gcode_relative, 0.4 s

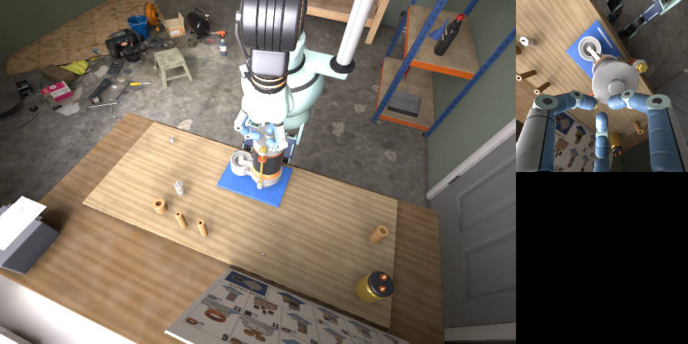R 421 104 1030, -8 1 -100, -35 94 4, 20, tips 0 -18 132, 16 9 132, -15 9 133. Base. Camera 782 206 1438, -54 -17 -82, -36 93 4

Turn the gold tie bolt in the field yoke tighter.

G91 G1 X13.4 Y-0.2 Z-7.8 A3.6 B0.9 C34.2 S19.7
